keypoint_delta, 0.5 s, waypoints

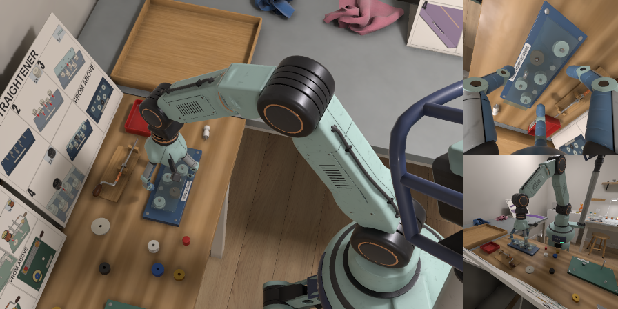R -103 1180 735, -1 100 0, -98 -1 21, 94, tips 0 -55 147, 47 27 146, -48 27 147. Base. Camera 1242, 4 83 56, 100 -4 0

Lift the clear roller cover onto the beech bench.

R501521503506500500497501502t500499500i500500500m500500500 B500500500
